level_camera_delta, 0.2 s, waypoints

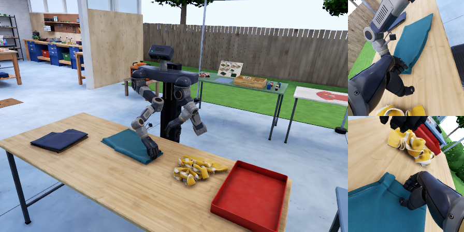R -113 809 1291, -1 100 1, 83 1 -55, 30, tips 15 25 124, 21 70 125, 4 70 125, -12 70 121, -28 72 109. L 25 691 1376, 0 100 0, 100 0 -5, 57, tips 15 -11 124, 21 -83 126, 4 -83 125, -12 -84 122, -28 -85 109. Base. Camera 1627, 2 37 93, 100 -4 0

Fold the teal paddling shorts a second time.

R497504503500500500495t500502500i500497500m500497500r500495500l501496500 L500500500500500500499t500500500i500501500m500500500r500500500l500499500 B500500500
